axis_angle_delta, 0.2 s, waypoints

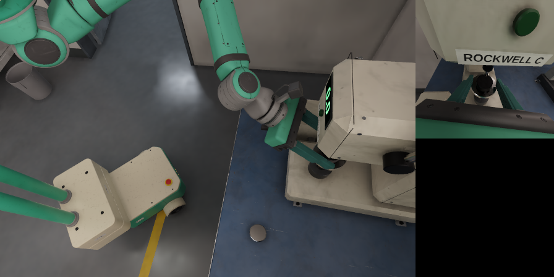R 514 -626 199, 48 -68 -56, -82 -58 0, 68. Camera 203 -717 777, 13 45 -88, 84 -53 -15

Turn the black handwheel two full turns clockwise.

position: -1.6 2.5 0.3; rotation: -0.02 0.18 0.98 1.3
